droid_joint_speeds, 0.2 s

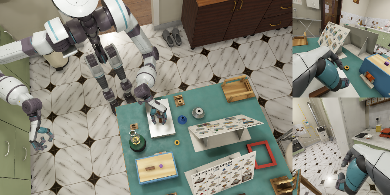R joints 108 109 -109 134 29 -52 129, 509 -551 336, 65 30 -70, 41 -91 0, 11, tips 24 36 133, 26 81 136, 9 54 93. L joints 22 19 -29 119 -17 -83 100, 667 123 147, 56 -33 -76, -55 -83 -4, 13, tips 30 -31 153, 30 -86 155, 7 -43 95. Torso joints 556. Base. Camera 1079 -92 1661, -37 14 -92, 48 87 -7

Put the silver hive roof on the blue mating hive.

[0.00, 0.00, 0.01, 0.00, 0.01, 0.00, 0.00, 0.91, 0.000, 0.000, 0.000, 0.000, 0.000, 0.000, 0.000, 0.000, 0.000, -0.42, 0.01, 0.00, 0.30, -0.52, -0.25, 0.36, 0.89, 0.000, 0.000, 0.000, 0.000, 0.000, 0.000, 0.000, 0.000, 0.000, -0.002, 0.000, 0.000, 0.00]
